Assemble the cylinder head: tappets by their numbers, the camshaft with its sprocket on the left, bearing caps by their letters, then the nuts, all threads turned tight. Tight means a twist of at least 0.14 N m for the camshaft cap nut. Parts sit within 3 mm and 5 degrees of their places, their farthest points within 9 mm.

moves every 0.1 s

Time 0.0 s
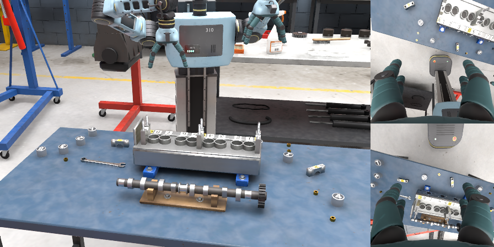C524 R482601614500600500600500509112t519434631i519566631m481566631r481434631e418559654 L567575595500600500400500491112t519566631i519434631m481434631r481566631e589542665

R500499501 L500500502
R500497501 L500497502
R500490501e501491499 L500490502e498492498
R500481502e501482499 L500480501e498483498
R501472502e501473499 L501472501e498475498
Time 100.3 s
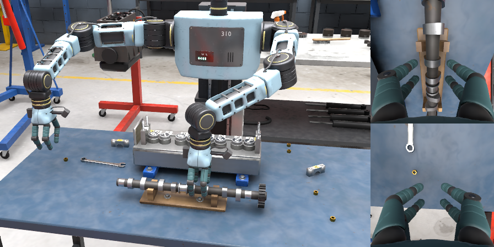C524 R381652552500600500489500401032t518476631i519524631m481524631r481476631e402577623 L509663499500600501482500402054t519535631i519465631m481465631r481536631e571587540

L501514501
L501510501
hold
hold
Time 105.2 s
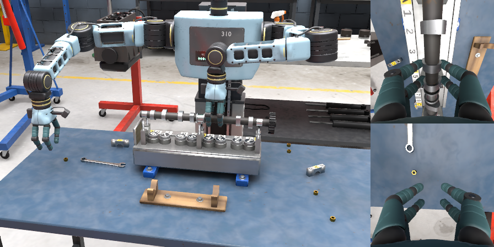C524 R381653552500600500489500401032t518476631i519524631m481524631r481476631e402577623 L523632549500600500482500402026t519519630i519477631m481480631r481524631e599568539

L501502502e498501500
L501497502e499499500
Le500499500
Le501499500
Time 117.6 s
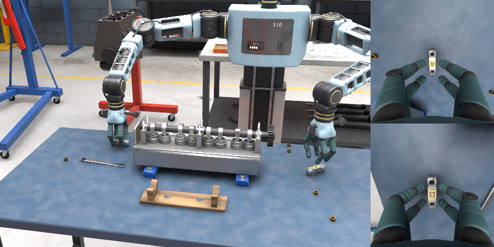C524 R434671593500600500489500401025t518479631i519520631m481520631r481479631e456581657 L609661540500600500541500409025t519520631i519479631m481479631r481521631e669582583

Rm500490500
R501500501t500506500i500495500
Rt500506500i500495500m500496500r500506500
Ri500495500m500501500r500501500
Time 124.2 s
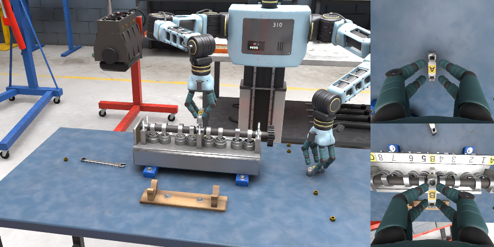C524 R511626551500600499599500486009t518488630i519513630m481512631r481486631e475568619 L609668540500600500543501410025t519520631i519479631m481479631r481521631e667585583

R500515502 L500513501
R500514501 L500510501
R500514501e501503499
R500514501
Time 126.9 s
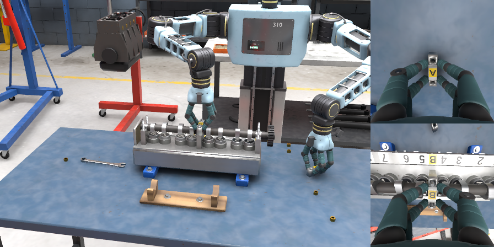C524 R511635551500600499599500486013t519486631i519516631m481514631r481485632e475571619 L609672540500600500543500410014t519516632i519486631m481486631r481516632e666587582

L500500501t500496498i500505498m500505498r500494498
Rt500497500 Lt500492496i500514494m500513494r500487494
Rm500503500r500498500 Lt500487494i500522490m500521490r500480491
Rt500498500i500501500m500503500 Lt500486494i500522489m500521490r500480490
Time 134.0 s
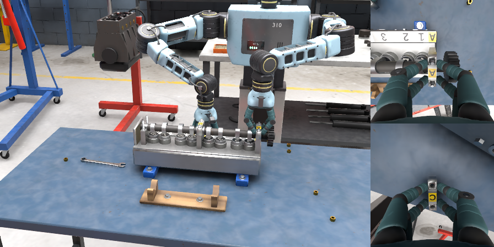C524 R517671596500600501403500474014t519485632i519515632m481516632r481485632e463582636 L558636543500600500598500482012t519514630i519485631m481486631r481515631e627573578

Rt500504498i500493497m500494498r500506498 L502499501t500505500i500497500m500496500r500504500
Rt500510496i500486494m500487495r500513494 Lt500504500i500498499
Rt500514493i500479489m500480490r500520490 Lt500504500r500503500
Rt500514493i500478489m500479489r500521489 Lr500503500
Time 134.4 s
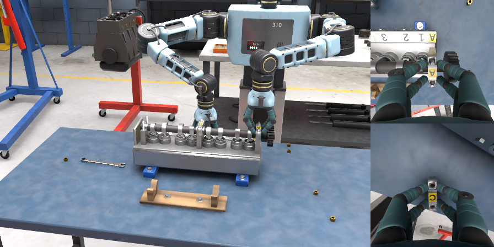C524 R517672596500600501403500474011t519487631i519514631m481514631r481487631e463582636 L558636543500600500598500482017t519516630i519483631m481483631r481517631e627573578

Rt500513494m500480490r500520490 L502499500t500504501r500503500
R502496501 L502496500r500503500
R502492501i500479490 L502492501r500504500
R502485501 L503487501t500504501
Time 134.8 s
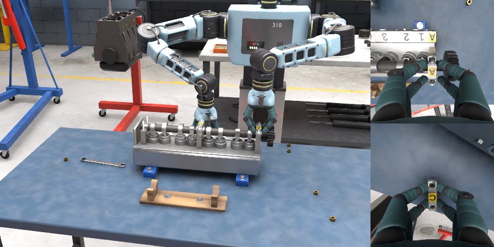C524 R517670596500600501403500474010t519487630i519514631m481514631r481487631e463582637 L559635543500600500598500482020t519519630i519483630m481483631r481520630e627572578

R501478501 L504482503500502501500r500500501
R500469500500498500500 L507478507500504500500t500500501i500499500m500499499
R499462499500496500500 L511477512500507500500t500499500m500498500
R497455498500492500500 L519481518500511500500i500498501
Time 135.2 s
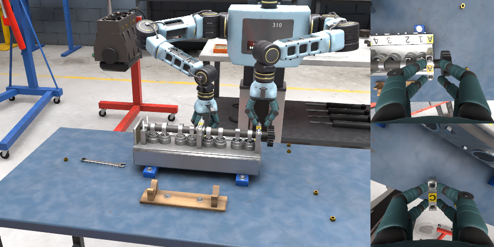C524 R517661596500600501404500472010t519487630i519514631m481514631r481487631e461579639 L561629545500600500597500477021t519520631i519482630m481482631r481519631e630569577

R494451496500488500500 L527488525500514500500
R491451493500482500500e496481511 L535495533500518500500
R487454491500477500500 L541501539500521500500
R482459487500471501500 L546508544500523500500r500501500
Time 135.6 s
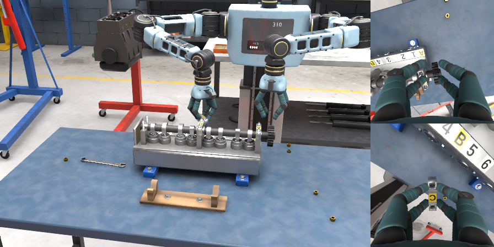C524 R514646593500600500411500454010t519487630i519514631m481514631r481487631e459574643 L571627555499600499591500459022t519519631i519481631m481481631r481519631e642567577

R478464485500466501500 L547516545501524500500
R474470482500462501500 L546525544501523499500
R472474480500459500500 L542534541501521499500
R470478479500457500500 L536544535501519499500
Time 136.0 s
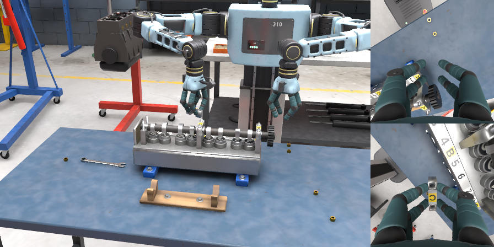C524 R505636587500600500437500423010t519487630i519514631m481514631r481487631e458571647 L585635568499600499579500438022t519519631i519481631m481481631r481520631e659569579

R469481478500456500500 L529552529501516500500
R469482478500456501500 L521557521501513500500
R468483478500455501500 L515557515501510500500e506521502
R468483478500455501500e502493495 L509553509e498520499
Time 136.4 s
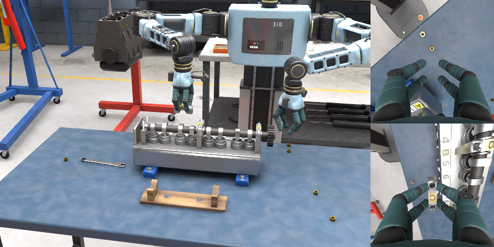C524 R497632581500600500474500404010t519487630i519514631m481514631r481487631e458570647 L591650574499600500570500428022t519519631i519481631m481481631r481520631e665576581

R468483478500455501500 L505545505500504500500
R469483478500455501500 L503534503
R469484478499455500500 L502523502
R469485478499455500500 L501513502
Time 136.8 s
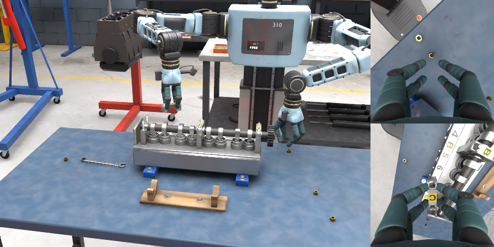C524 R485626573500600500528500404010t519487630i519514631m481514631r481487631e459569645 L592663575499600500567500426022t519519631i519481631m481481631r481520631e664581581

R469487478500455500500 L501506501
R469489478500456501500
R469491478500456501500e507496484
R471493480499457501500e507495484
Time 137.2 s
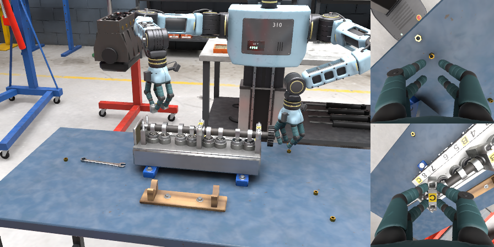C524 R475623566500600501569500428010t519487630i519514631m481514631r481487631e460568642 L592664575499600500567500426022t519519631i519481631m481481631r481520631e664582581

R473494481499459501500
R476495483499462501500
R479496485499466501500
R483496489499471500500t500512495i500478489
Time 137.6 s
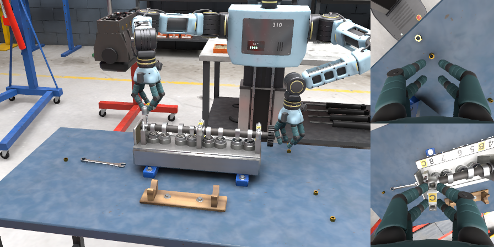C524 R467622560500600500592500461010t519487630i519514631m481514631r481487631e462567637 L592664575499600500567500426022t519519631i519481631m481481631r481520631e664582581

R488496492499477500500
R492497495500483501500
R496497497500488501500
R498498498500492501500
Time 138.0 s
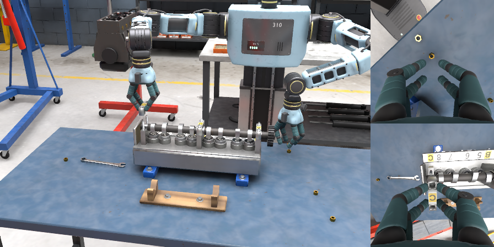C524 R464621558500600500598500480010t519487630i519514631m481514631r481487631e464567635 L592664575499600500567500426022t519519631i519481631m481481631r481520631e664582581

hold
hold
hold
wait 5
R501503504t500519491i500469481m500471483r500529483 L501505501
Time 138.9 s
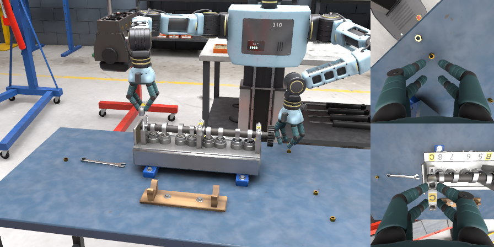C524 R464621558500600500598500482010t519487630i519514631m481514631r481487631e464567635 L592664575499600500567500426022t519519631i519481631m481481631r481520631e664582581

R502508507t500524487i500463474m500464476r500535476 L500510501
R502512510i500462473m500464475r500536475 L500515501
R502514510m500464475 L499516501
R501515507 L500516502500499500500
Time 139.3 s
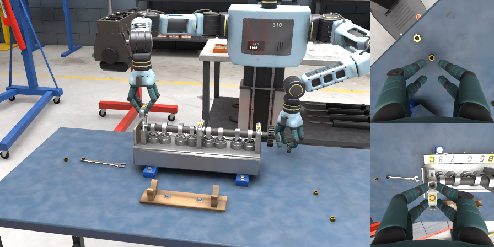C524 R464624560500600500598500482009t519488630i519513631m481513631r481488630e463569637 L592668575499600500567500426022t519519631i519481631m481481631r481520631e663584581

R501515504 L500515501
R501515502 L501514501
R502515501 L501512501
R501514501 L501510501
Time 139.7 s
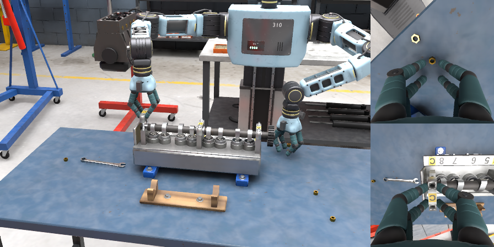C524 R464629560500600500598500482009t519488630i519513631m481513631r481488630e462570637 L592673575500600500568500427022t519519631i519481631m481481631r481520631e661586581

R501513501 L501506501
R501512501
R501510501 L501501501
R501509501
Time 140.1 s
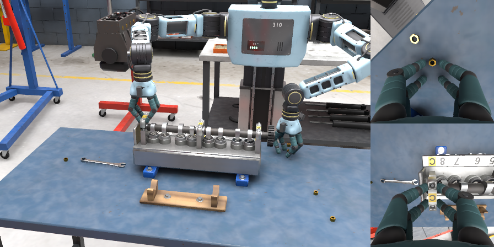C524 R464634561500600500598500482009t519488630i519513631m481513631r481488630e462572637 L592674575499600500568500427022t519519631i519481631m481481631r481520631e661587581

R501507501 Lr500499500
R501505501
R501503501 Li500499500
hold
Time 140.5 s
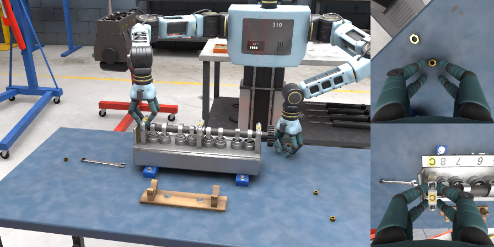C524 R464636561500600500598500482009t519488630i519513631m481513631r481488630e462573637 L592674575499600500568500427022t519519631i519481631m481481631r481520631e661587581

hold
hold
hold
Rt500513495i500479489m500480490r500520490 L501502501t500496500i500505500m500505500r500495500
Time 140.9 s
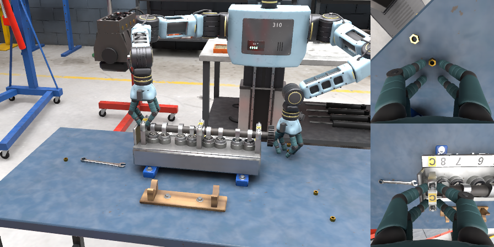C524 R464636561500600500598500482009t519488630i519513631m481513631r481488630e462573637 L592674575500600500568500427022t519519631i519480631m481481631r481520631e661587581

R501497501t500499500i500499500m500499500r500499500
Rt500498500i500502500m500502500r500498500 Lt500496500r500495500
Rt500496500i500504500m500504500r500496500 Lt500496500i500505500m500505500r500495500
Rt500496500r500497500 Lt500496500i500505500r500495500
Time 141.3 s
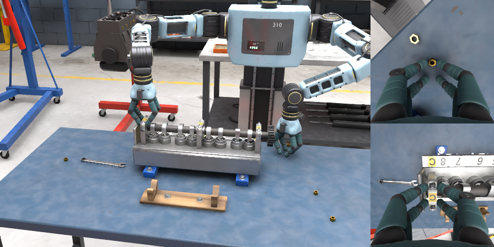C524 R464636561500600500598500482016t519485630i519516631m481517631r481485631e462573637 L592674575499600500568500427013t519514631i519485631m481487631r481515631e661587581

Rt500497500r500497500 Lt500499500i500501500m500501500r500498500
Lt500494498i500510496m500510496r500490496
Rt500498500i500501500r500498500 Lt500489495i500519492m500518492r500483492
Rt500498500r500497500 Lt500485493i500524488m500522488r500478488
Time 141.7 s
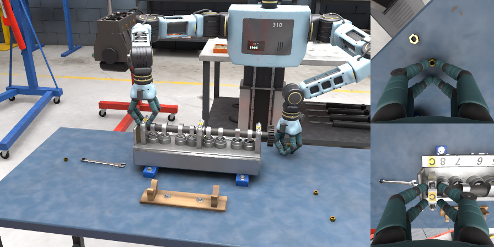C524 R464635561500600500598500482019t519483630i519518631m481518631r481483630e462573637 L592675575500600500568500427008t519512630i519488630m481495628r481506628e661587581

R501496501t500498500e501496499 L501498501i500521490m500516491r500483491
R501492501e501494499 L501493501i500522489m500516491
R502486502t500498501 L501484501
R504481504500498500500t500499501i500501500m500501500 L501475501
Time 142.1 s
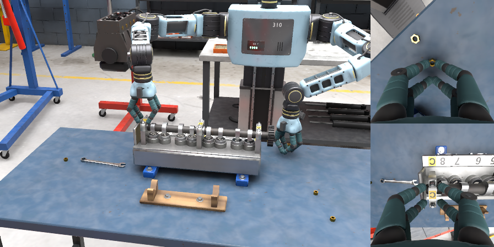C524 R464633561500600500598500482021t519481631i519518631m481518631r481481630e462571637 L592672575500600500568500426007t519512630i519488630m481495628r481506628e662586581

R507477509500496500500 L500465500
R511477514500494500500 L499456500
R518482523500491500500m500501500r500499501 L497447497500499500500e503473499
R524489532500487500500 L494441496500498500500e501472498
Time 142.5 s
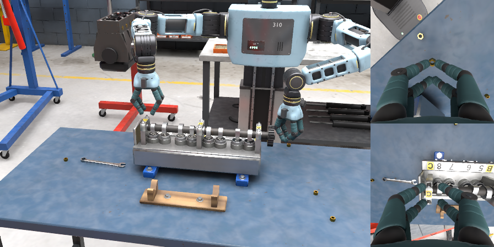C524 R467627565500600499599500489022t519481631i519519631m481519631r481481631e461570641 L591658574499600500568500427007t519512630i519488630m481495628r481506628e664580581

R531498542500484500500 L490439491500497500500e495472498
R535505548500482499500 L484439486500495500500
R539514552500481499500 L477443480500494500500
R540521554501481499500 L470448474500492500500
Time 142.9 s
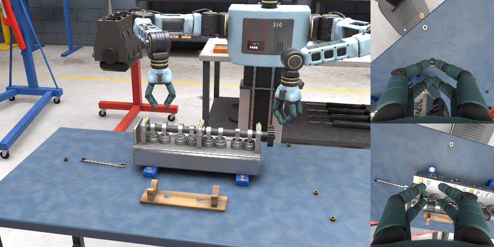C524 R478629579500600498600501508022t519481631i519519631m481519631r481480631e457571652 L586640570499600499572500431007t519512630i519488630m481495628r481506628e662572580

R540530553501481500500 L463456468500491500500
R539536551501482500500 L458463464500490500500
R535543546501483499500 L456471461500489500500
R531547541501484499500 L456478461500489500500
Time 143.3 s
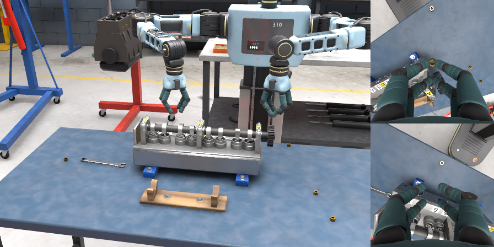C524 R489640594499600499596501527022t519481631i519519631m481519631r481480631e455575662 L573628558500600500579500439007t519512630i519488630m481495628r481506628e649568577

R525550533501487499500 L459484464499490501500
R520552525501489499500 L463488468499491501500
R514549517500492499500 L470492474499492501500
R509543510 L477494479499493501500
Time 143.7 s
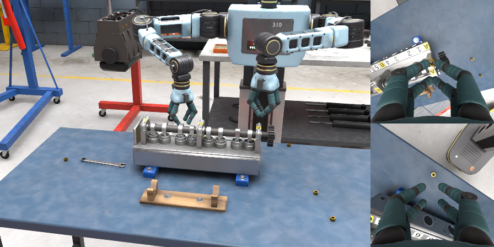C524 R495656602500600500592500538022t519481631i519519631m481519631r481480631e455578663 L561624548500600501585500447007t519512630i519488630m481495628r481506628e633567577

R505533506500497500500e500503490 L485496486
R502523503 L491497491499496500500
R501512502
L499498498
